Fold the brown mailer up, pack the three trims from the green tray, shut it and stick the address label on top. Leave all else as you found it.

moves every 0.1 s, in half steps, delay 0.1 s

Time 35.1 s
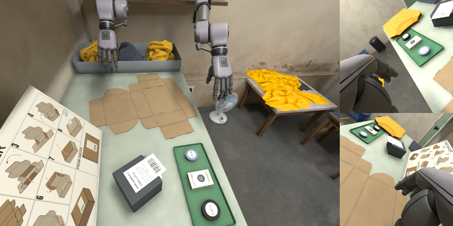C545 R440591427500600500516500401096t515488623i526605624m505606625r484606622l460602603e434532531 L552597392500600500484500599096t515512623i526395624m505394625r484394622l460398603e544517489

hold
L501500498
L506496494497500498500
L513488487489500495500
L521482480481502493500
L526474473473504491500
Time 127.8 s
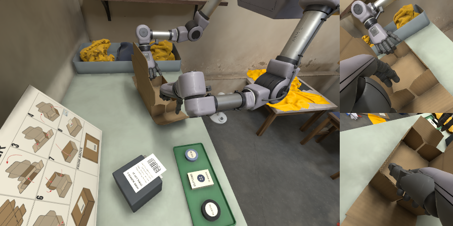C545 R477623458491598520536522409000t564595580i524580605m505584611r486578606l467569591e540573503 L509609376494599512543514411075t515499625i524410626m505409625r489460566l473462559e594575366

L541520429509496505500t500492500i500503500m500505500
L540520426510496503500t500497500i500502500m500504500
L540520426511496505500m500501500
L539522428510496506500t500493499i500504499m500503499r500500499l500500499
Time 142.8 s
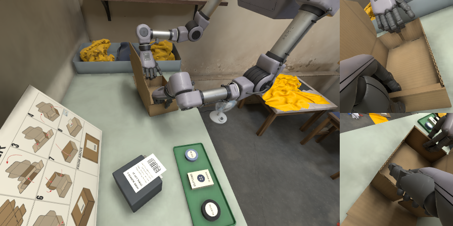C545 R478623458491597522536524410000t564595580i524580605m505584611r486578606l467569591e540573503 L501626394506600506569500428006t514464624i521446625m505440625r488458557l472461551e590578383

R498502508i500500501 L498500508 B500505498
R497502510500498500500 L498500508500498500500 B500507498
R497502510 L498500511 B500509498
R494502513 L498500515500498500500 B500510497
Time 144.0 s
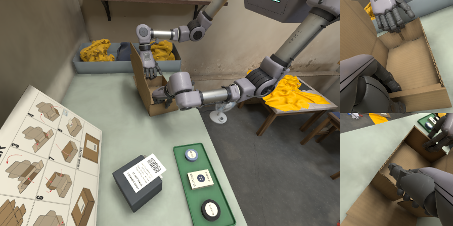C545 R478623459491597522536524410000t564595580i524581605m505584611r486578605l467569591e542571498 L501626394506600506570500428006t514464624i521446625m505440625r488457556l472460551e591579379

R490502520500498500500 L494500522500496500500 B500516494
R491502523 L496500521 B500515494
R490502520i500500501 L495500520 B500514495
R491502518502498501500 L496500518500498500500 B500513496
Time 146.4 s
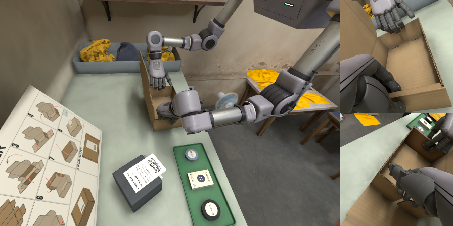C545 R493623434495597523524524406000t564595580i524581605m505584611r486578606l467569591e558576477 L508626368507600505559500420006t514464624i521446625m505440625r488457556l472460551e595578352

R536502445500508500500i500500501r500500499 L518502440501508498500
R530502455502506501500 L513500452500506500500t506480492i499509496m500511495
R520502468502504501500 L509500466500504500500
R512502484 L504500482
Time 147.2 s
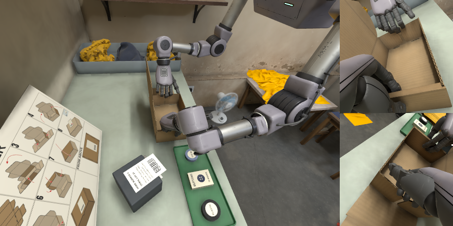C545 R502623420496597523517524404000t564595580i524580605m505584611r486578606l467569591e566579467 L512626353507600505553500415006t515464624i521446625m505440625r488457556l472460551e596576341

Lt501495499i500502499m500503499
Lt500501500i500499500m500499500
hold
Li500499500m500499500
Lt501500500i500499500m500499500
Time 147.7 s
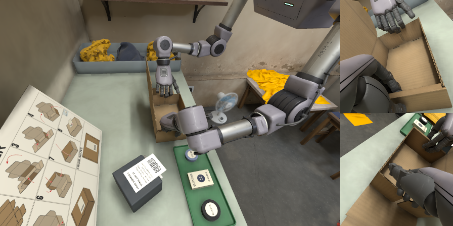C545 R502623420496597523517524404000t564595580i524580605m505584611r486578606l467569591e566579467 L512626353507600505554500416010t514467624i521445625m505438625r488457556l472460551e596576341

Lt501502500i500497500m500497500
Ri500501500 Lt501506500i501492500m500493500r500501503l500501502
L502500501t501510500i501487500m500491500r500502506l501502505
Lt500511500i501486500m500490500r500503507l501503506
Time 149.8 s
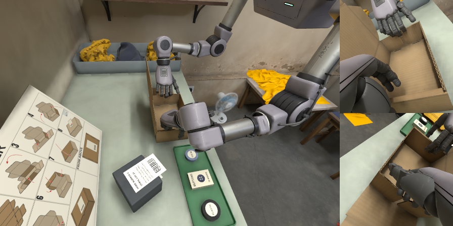C545 R502623420496597523517524404000t564595580i524580605m505584611r486578606l467569591e566579467 L512622353504600504553502415054t515488624i524419625m505419625r489460566l473462560e598576341

L492460540498518508500
L485488563496528500500
Ri500502500 L481506573495530497500
L483518567495528497500
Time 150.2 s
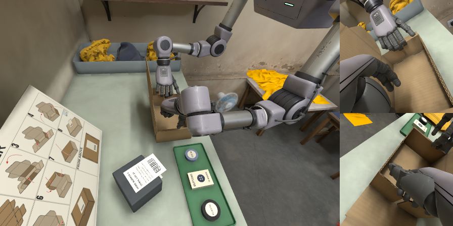C545 R502623420496597523517524404000t564595580i524580605m505584611r486578606l467569591e566579467 L510613361499600502542503409054t515488624i524419625m505419625r489460566l473462560e595577345

L491542541497518498500
R500500500r500501500 L497562517500508500500
R504484500 L501572503
R504466505498502499500 L500570500
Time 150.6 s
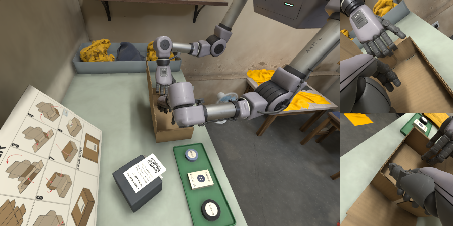C545 R502623421496597523518524404000t564595580i524581605m505584611r486578606l467569591e566579467 L508622370500600500528500404054t515488624i524419625m505419625r489460566l473462560e589576354

R494464529491504499500i500499500 L500556500
R482474557485508498500r500499500 L500542500
R473490579479510496500 L499530502
R468500588476512497500 L500522500
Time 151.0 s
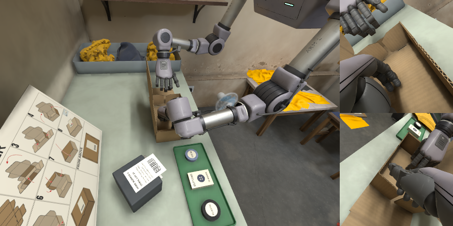C545 R501616426497598518515518403000t564595580i524581605m505584611r486579606l467569591e565579475 L508634370500600501528501404054t515488624i524419625m505419625r489460566l473462560e588576354

R466504590473514498500 L503524499
R469504586475514499500 L505532499t498499500
R475504569479510499500 L505534499t497498500
R484504546487506499500
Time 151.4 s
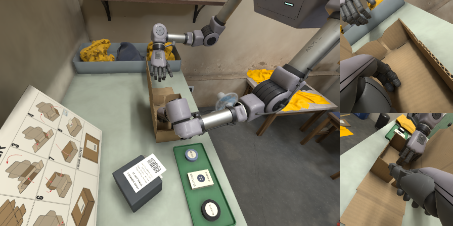C545 R494616444500600499506499400000t564595580i524580605m505584611r486578606l467569591e562575496 L507635371500600500528500404055t518489624i524419625m505420625r489460566l473462560e588576354

R493502524494504499500 L507532497500500500500t496497501i500499501m500498501
R498500511 Lt495497501i500499501
Lt495496501
Lt494496500i500499501m500498501
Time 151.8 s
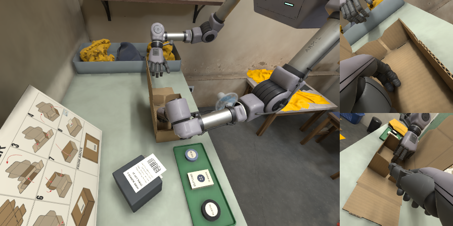C545 R492617449501600493502493400000t564595580i524580605m505584611r486578606l467569591e562573502 L507635371500600500528500404055t518489624i524419625m505420625r489460566l473462560e587576354

hold
Lt493496500m500498502
L507534500
R501498503 Lt492496500
Lm500497501
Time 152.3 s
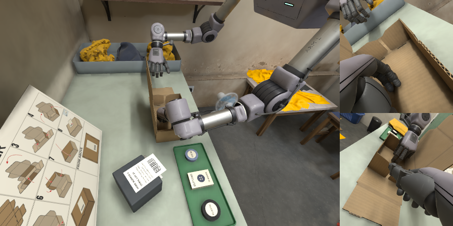C545 R492617449501600493502493400000t564595580i524580605m505584611r486578606l467569591e562573502 L507635371500600500528500404055t517489624i524419626m505419625r489460566l473462560e588576354

Lt491495500
Li500498500
hold
Rt502498501i500501502 Lt490495499
Rt511479513i500505511m500491497r500496499l500499500
Rt507448533i501515519m500473486r502482494l501493497 Lm500497502
Rt479421542i501517516m500465473r502468480l504478487 Lt490495500
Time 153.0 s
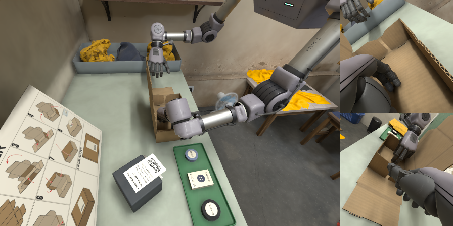C545 R492617449501600493502493400000t568590583i524583610m505581610r486577606l467568591e562573502 L507635370500600500529500404055t516488624i524419625m505419625r489460566l473462560e588576354

Rt444415529i501513507m500474472r502470467l505473477
Rt447442512m500488482r501482472l504479474
Rt468470498i500505499m500497492l502491484
Rt488490497m500498495r500499494
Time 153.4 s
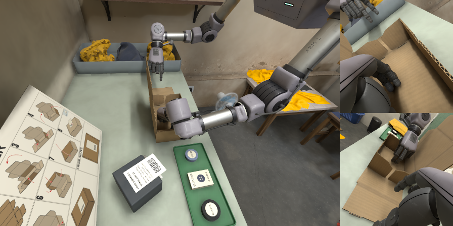C545 R492617450500600493502493400061t527498626i526601625m505546580r489542574l472541568e562573502 L507635370500600500529500404054t514487625i524419625m505419625r489460566l473462560e588576354

Rm500498496r500499495l500499497 Lt493496499
hold
Lt494496499
Rl500500499
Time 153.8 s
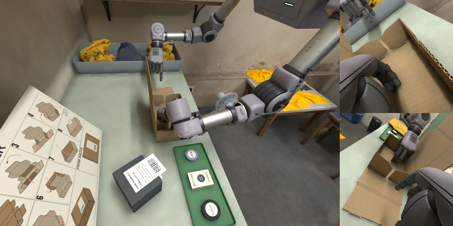C545 R492617449501600493502493400071t516488623i526605624m505544575r489540567l473538561e562573502 L507635370500600500529500404054t513487624i524419625m505419625r489460566l473462560e588576354

hold
Lt495496500i500499501
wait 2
R502500492t499507502i499493502 Lm500496502
R504498482t499510501i499490501 Lt496496500i500499500
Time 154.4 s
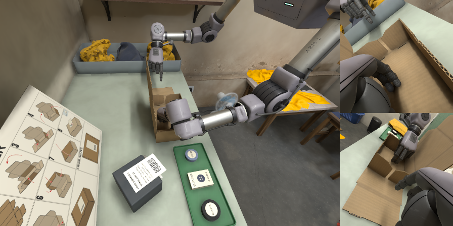C545 R492617449501600493502493400071t516488623i526605624m505544575r489540566l473538560e562573502 L507635370500600501529501404054t514488624i524419626m505419625r489460566l473462560e588576354

R505498477t500513501i499488501 Lt496496500
R505502480t500511498i499489498
R505516484t500511492i499490493
R502528489t500511488i499490489 Lt497496500
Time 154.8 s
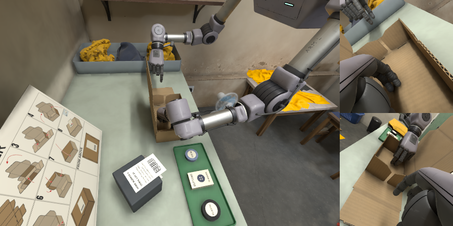C545 R493617444500600493502493400047t515504623i524589624m505544575r489540566l473538560e562574499 L507635370500600501529501404054t514488624i524419626m505419625r489460566l473462560e588576354

R502536492502502501500t500510487i499491487
R501538494t500505498i500497500
R502540501t501511498i499489497m500500497r500500498l500500498 Lm500495502
R498542511t500501497i500498496m500500499r500501500l500499500 Li500499500
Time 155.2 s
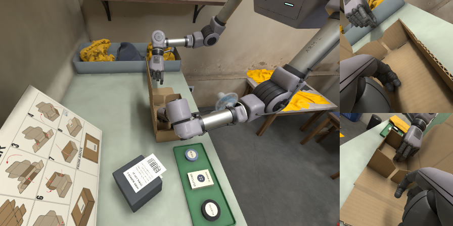C545 R493625442500600493502493400031t515515613i524579616m505544574r489540566l473538560e563576495 L507635370500600500528501404054t514487624i524419626m505419625r489460566l473462560e588576354

R500542516502500501500t500503499i500497499r500500499l500500499
R501542514t501512494i499489493m500500498r500500498l500500498 Lt498497501
R500534507t500498498i500502498m500500501r500500501l500500501
R501528503
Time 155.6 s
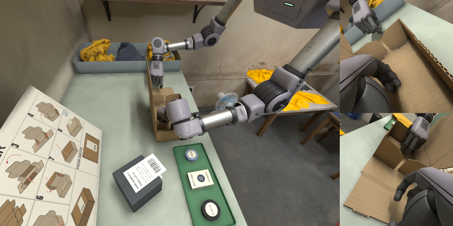C545 R493634444500600494502494400015t516525609i523567609m505544572r489540564l473538558e563576494 L507635370500600500528500404054t514487624i524419625m505419625r489460566l473462560e588576354

R501522503r500500502 Lt498497500
R502522501503500499500
R501516498
R501508494500500500500 Lt499497500i500499500
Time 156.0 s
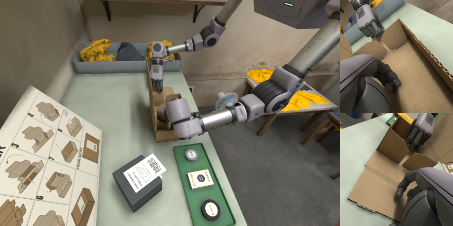C545 R493639444500600495502495400028t515517608i524576609m505544574r489540566l473537560e562576492 L507635370500600500528500404054t514487625i524419625m505419625r489460566l473462560e588576354

R502506492
R502506492
R503506490
R506504490 Lt499497500m500494502
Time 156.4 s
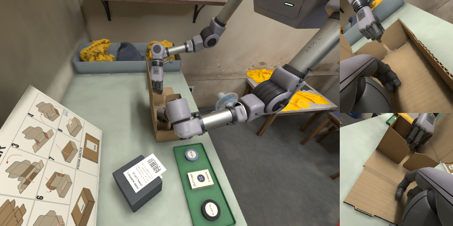C545 R493640442500600494502494400028t515517608i524575609m505544574r489540566l473537560e562576491 L507635370500600500528500404054t514488624i524419625m505419625r489460566l473462560e588576354

R506504490 Lt499497500i500499500
R505504491i500502502
R504504493
Ri500503502 Lm500493502
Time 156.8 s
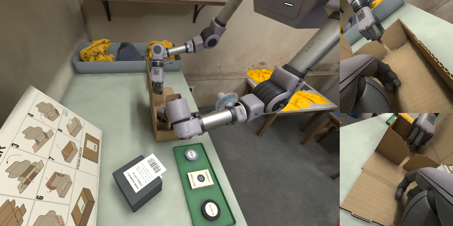C545 R493640440500600495502495400029t515515608i523575609m505544574r489540566l473537560e563577489 L507635371500600500528500404054t514489624i524419625m505420625r489460566l473462560e588576354

R504498493
R504490493 Lt500496500i500498500m500492502
R505480491t500502500i500503501
R505474489t501503499i500500499
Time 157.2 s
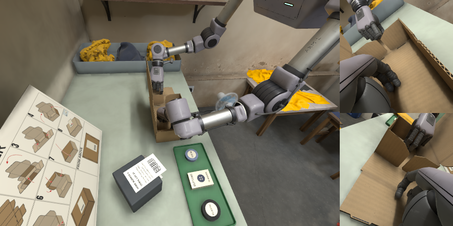C545 R493638439500600495502495400032t515514609i524578611m505544574r489540566l473537560e563577489 L507635371500600500528500404054t514488624i524419625m505419625r489460566l473462560e588576354

R506472487t501504499i500499499 Li500498501m500492502
R505472484t502505498i500498499
R505472480t502506498 Lt499495501m500492502
R507474476t502507497
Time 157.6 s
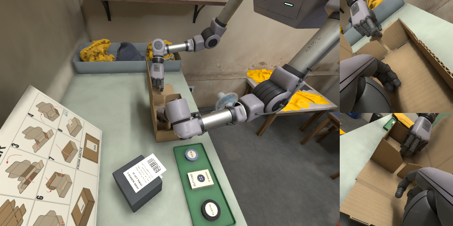C545 R494632438500600495502495400032t515513610i524577610m505544574r489540566l473537560e564577490 L507635371500600500528500404055t515489624i524419625m505419625r489460566l473462560e588576354

R508478475 Lm500492502
R509484473t501508497
R509492477t501508497
Lt499494500
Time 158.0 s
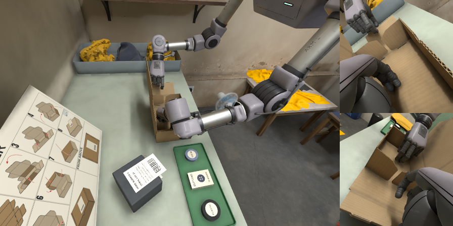C545 R494627435500600496502496400030t516515608i524576610m505544574r489540566l473537560e564577488 L506635371500600500528500404055t515489625i524419625m505419625r489460566l473462560e588576354

Lm500492502
Li500497500
Lt498493500
R507510492
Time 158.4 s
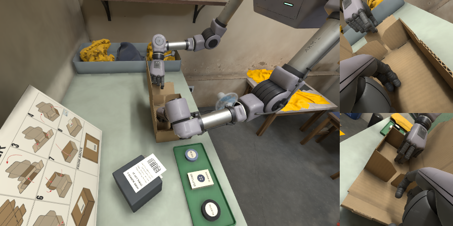C545 R494626434500600496502496400028t516517607i524576610m505544574r489540566l473537560e564577488 L507635371500600500528500404055t516489625i524419625m505418625r489460566l473462560e588576354

R504518505496500500500
R501526522t500504500
R498530534494500499500 L510534499
R496530537493502500500t500503500 Lm500494502
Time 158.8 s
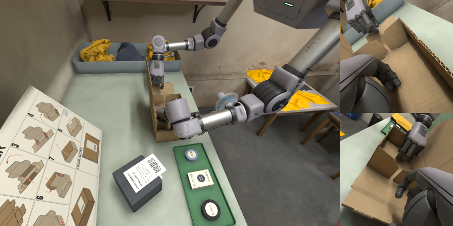C545 R494629437500600494502494400027t516518607i524576610m505544574r489540566l473537560e564577490 L507635370500600500528500404055t515487625i524418625m505417625r489460566l473462560e588576354

R497534531488502500500t500502500
R500542519484500500500t500497501
R504534498484500500500t500496501 Li500500501m500496503
R506518483486500501500 Li500501501m500497503
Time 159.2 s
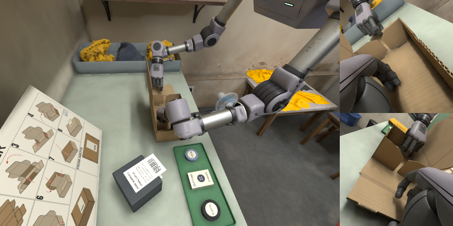C545 R493637441501599484502484401026t516519608i524576610m505544574r489540566l473537560e563576493 L507635370499600500528500404055t516487625i524417625m505416625r489460566l473462560e588576354

R507506474488500500500 Lt497496499i500501500m500497502
R507502474490500501500t500499500 Lt497496500m500497502
R505500484 Lm500497502
R504498498 Lm500498502
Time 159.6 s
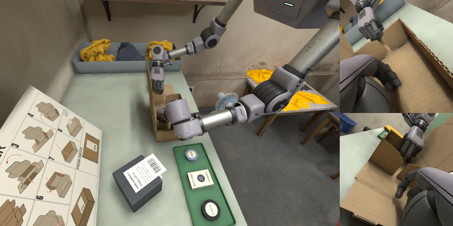C545 R494638435500597476502476403028t516517608i524576610m505544574r489540566l473537560e563577490 L507635370499600501528501404055t515487624i524418626m505417625r489460566l473462560e588576354

R503486499494500499500 Li500501500
R505470496487500499500
R506454487486500501500 Lm500498502
R506442478490500501500 Li500501500
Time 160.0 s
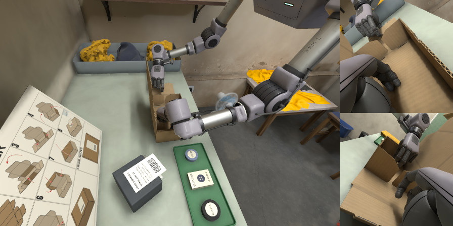C545 R494633434500595470502470405029t516516608i524576610m505544574r489540566l473537560e564577490 L507635370499600500528500404055t515488624i524418625m505417625r489460566l473462560e588576354

R509438470494500499500 Lm500498502
R511438462497500498500
R511442455 Lm500499502
R512448449
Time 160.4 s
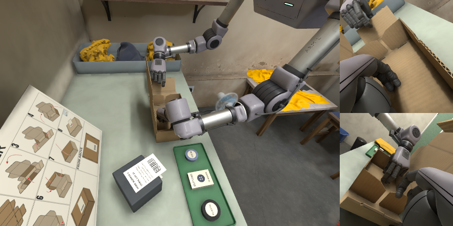C545 R496620426500594466502466406029t516516608i524576610m505544574r489540566l473537560e566578489 L507635370499600500528500404055t515488625i524419625m505418625r489460566l473462560e588576354

R514456443
R513464440
R512474446
R509484459t500501500
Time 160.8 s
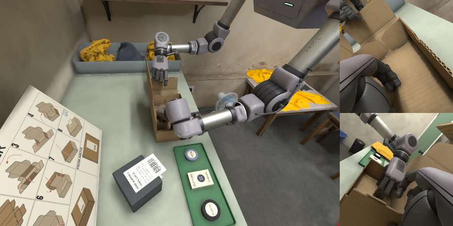C545 R498610414501594466502466406029t516516608i524576610m505544574r489541566l473537560e567579482 L507635371499600500528500404055t515488625i524419625m505418625r489460566l473462560e588576354

R506494478 Lt497494499m500499501
R504500493
Rt499502500r500499500
R502502504 Lt496494500
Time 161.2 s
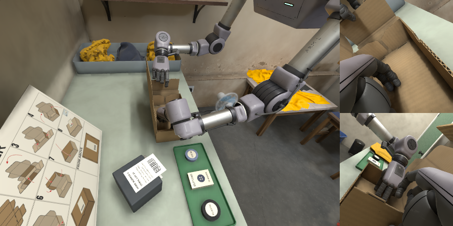C545 R499609410501594466502466406030t516515609i524576610m505544574r489541566l473537560e568580477 L507635370499600500528501404055t515489624i524419625m505418625r489460566l473462560e588576354

R501500514502500501500 Lt496493500
R497498531504498500500t500502499r500499499 Lm500500502
R494494545507496500500r500500499
R492490551510494499500
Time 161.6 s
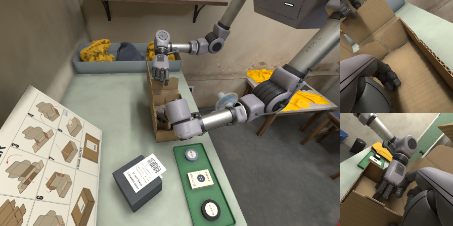C545 R499608414501595468503468405028t515517608i524576610m505544574r489539566l473537560e567579479 L507635370499600501528501404055t515488624i524418625m505417625r489460566l473462560e588576354

R496488553513492501500r500501500
R497484555518490501500 Lm500501502
R499484544516490500500r500500501
R499488532512492500500t500499500 Lt496492501
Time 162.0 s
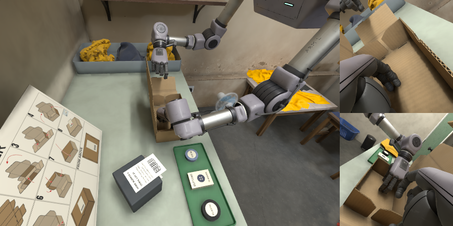C545 R497605425501598478509478403028t515517608i524576610m505544574r489540566l473537560e563577487 L507635370499600501529501404055t515489624i524419625m505418625r489460566l473462560e588576354

R500496519507494500500
R502498508
Lm500501501
hold
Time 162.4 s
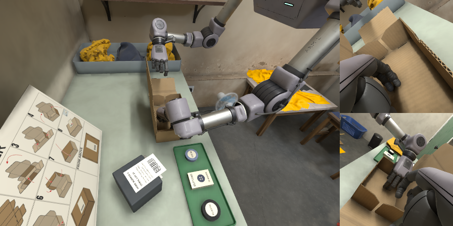C545 R497604428502598482512482402029t515517608i524576610m505544574r489540566l473537560e561576489 L507635371499600500529500404055t515488625i524419625m505418626r489460566l473462560e588576354

Lt496492499
hold
R502502501 Lm500502501
hold
R502502501
hold
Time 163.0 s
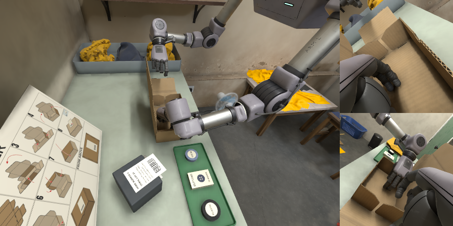C545 R497604428502598482512482402029t515517608i524576610m505544574r489540566l473537560e561576489 L507635370499600500529500404055t515488625i524419625m505418625r489460566l473462560e588576354

hold
Lt496492499m500503501
Rt500500501i500501501
Rt500496507i500506509m500500510
Rt500488514i501517515m500511532
Rt500477514i502521513m500540547
Rt500477507i502520504m500553538 Lt496491500
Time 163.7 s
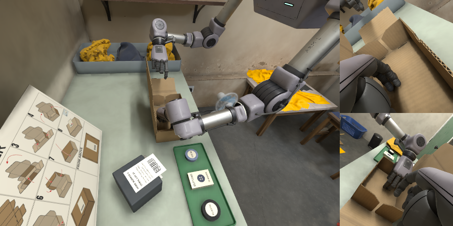C545 R497604428502598482512482402046t515508619i525590623m505548598r489540566l473537560e561576489 L507635370499600500529501404055t515488624i524419625m505418625r489460566l473462560e588576354

Rm500545516 Li500499500m500503501
Rm500528502
Rt500497500i500502500 Lm500504501
hold
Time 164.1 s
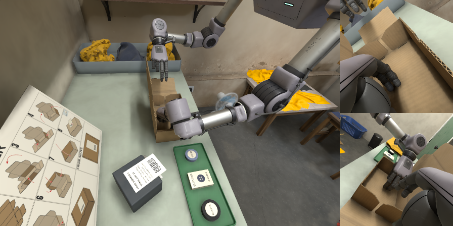C545 R497604428502598482512482402096t515489623i526605624m505603625r489540566l473537560e561576489 L507635370499600500529500404055t515488624i524419625m505418625r489460566l473462560e588576354

hold
hold
R500506523t500504501i500497501m500496500
R495512546t500507501i499494501m500493500 Lt496490499
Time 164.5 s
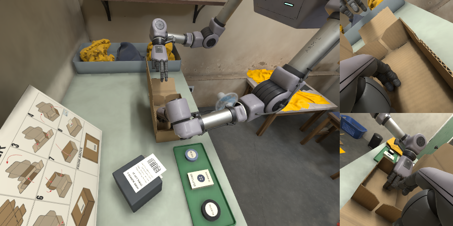C545 R497604428502598482512482402096t515488623i526606624m505606625r489540566l473537560e561576489 L507635370499600500528500404055t515488624i524419625m505418625r489460566l473462560e588576354

R493516566503502499500t500510501i499491501m500490500 Lm500505501
R490518574t500511501i499490500m500489500
R490520578t500510501i499490500m500489501
R491524576i499490500m500489500 Lt496490500m500505501
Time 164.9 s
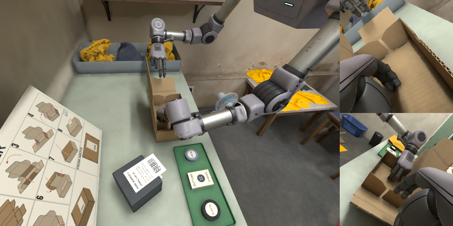C545 R495608442502599483511483402078t515500626i525594626m505593625r489540566l473537560e561574498 L507635370499600500528500404055t515488624i524419625m505418625r489460566l473462560e588576354

R493536561500500500500t500503498i500496500m500495500
R496548542497500501500t500505499i500496500m500495500 Lm500506501
R500560516493500500500t500503500i500496500
R505560496489500498500t500505500
